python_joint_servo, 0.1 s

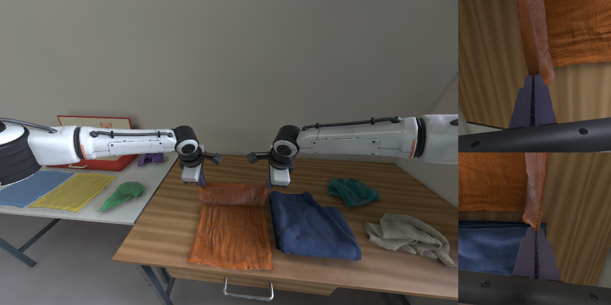R joints 109 21 -119 85 89 -60 -24, 603 -108 971, 38 0 -93, 93 0 38, 2. L joints 100 31 -109 88 80 -65 -29, 606 157 958, 37 0 -93, -93 0 -37, 2. Torso joints 395. Base. Head 5 32. Camera 159 8 1386, 84 8 -53, 9 -100 0
right.servo_j([1.895, 0.363, -2.077, 1.491, 1.551, -1.044, -0.420])
right.gripper.move(0.002)
left.servo_j([1.752, 0.536, -1.902, 1.528, 1.402, -1.135, -0.514])
left.gripper.move(0.002)
torso.move(0.395)
base.move(0.000, 0.000, 0.000)
head.move(0.089, 0.559)

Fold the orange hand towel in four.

right.servo_j([1.903, 0.391, -2.110, 1.608, 1.452, -1.003, -0.292])
right.gripper.move(0.000)
left.servo_j([1.765, 0.565, -1.956, 1.636, 1.324, -1.091, -0.406])
left.gripper.move(0.000)
